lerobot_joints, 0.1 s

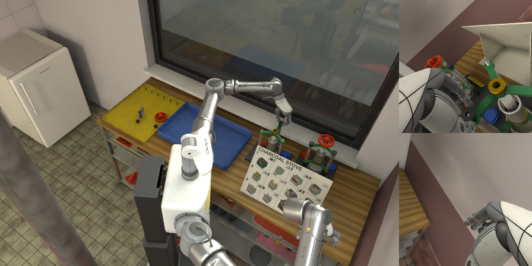R joints 82 66 -41 116 -103 101 -117, 533 -175 1255, 0 0 -100, 100 0 0, 104, tips 9 -10 133, 25 112 135, 6 113 135, -11 113 131. L joints 7 90 -4 87 118 -67 -52, 518 631 1038, 1 0 -100, -70 71 -1, 20, tips 16 -33 134, 26 -70 135, 7 -69 135, -11 -46 60. Torso joints 772. Base. Camera 160 -739 2407, -6 67 -74, 100 8 -1
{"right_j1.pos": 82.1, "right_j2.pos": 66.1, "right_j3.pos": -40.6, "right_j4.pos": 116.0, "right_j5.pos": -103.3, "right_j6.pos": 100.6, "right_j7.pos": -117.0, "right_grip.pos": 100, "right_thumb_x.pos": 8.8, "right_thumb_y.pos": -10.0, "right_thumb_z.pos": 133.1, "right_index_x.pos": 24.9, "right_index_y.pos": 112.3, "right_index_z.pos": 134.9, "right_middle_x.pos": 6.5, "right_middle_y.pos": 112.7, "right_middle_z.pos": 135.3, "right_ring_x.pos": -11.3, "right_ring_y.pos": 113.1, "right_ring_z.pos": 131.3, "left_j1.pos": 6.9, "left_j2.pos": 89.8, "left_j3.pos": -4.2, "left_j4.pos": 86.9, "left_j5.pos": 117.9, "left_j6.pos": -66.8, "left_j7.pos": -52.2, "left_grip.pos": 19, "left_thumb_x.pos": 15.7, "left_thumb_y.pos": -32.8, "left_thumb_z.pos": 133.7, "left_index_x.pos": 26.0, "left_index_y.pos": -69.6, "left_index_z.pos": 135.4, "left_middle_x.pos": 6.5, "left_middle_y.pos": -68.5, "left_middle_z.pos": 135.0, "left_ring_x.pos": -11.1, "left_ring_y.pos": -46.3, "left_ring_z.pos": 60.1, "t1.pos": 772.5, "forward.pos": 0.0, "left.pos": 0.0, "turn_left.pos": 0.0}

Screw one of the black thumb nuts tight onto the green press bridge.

{"right_j1.pos": 82.0, "right_j2.pos": 66.3, "right_j3.pos": -40.5, "right_j4.pos": 116.1, "right_j5.pos": -103.3, "right_j6.pos": 100.5, "right_j7.pos": -117.0, "right_grip.pos": 100, "right_thumb_x.pos": 8.8, "right_thumb_y.pos": -9.9, "right_thumb_z.pos": 133.1, "right_index_x.pos": 24.9, "right_index_y.pos": 112.2, "right_index_z.pos": 134.9, "right_middle_x.pos": 6.5, "right_middle_y.pos": 112.7, "right_middle_z.pos": 135.4, "right_ring_x.pos": -11.4, "right_ring_y.pos": 113.0, "right_ring_z.pos": 131.4, "left_j1.pos": 24.0, "left_j2.pos": 81.5, "left_j3.pos": -9.7, "left_j4.pos": 74.2, "left_j5.pos": 116.3, "left_j6.pos": -92.2, "left_j7.pos": -75.5, "left_grip.pos": 5, "left_thumb_x.pos": 15.7, "left_thumb_y.pos": -42.8, "left_thumb_z.pos": 130.8, "left_index_x.pos": 24.6, "left_index_y.pos": -61.4, "left_index_z.pos": 133.1, "left_middle_x.pos": 6.4, "left_middle_y.pos": -62.7, "left_middle_z.pos": 132.5, "left_ring_x.pos": -11.0, "left_ring_y.pos": -46.2, "left_ring_z.pos": 60.3, "t1.pos": 772.5, "forward.pos": 0.1, "left.pos": 0.0, "turn_left.pos": 0.0}
